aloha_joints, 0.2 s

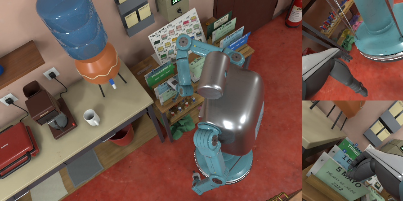R joints 110 10 -121 127 53 -110 153, 441 -112 882, 26 -16 -95, 80 -51 31, 7, tips 15 36 124, 21 58 126, 4 58 125. L joints -17 14 8 52 83 -39 -127, 104 322 407, -8 12 -99, -57 81 14, 96, tips 15 12 123, 21 -106 124, 4 -106 125. Torso joints 241. Base. Camera -28 645 2327, 33 -37 -87, -90 -41 -17
[-0.293, 0.245, 0.146, 0.915, 1.445, -0.687, -2.223, 1.00, 0.015, 0.012, 0.123, 0.021, -0.106, 0.124, 0.004, -0.106, 0.125, 1.921, 0.168, -2.109, 2.221, 0.933, -1.927, 2.662, 0.07, 0.015, 0.036, 0.124, 0.021, 0.058, 0.126, 0.004, 0.058, 0.125, 0.241, 0.000, 0.000, 0.000]

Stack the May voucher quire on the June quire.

[-0.293, 0.244, 0.146, 0.915, 1.445, -0.687, -2.224, 1.00, 0.015, 0.012, 0.123, 0.021, -0.106, 0.124, 0.004, -0.106, 0.125, 1.902, 0.162, -2.124, 2.210, 0.914, -1.923, 2.670, 0.08, 0.015, 0.036, 0.124, 0.021, 0.057, 0.126, 0.004, 0.058, 0.125, 0.241, 0.000, 0.000, 0.000]
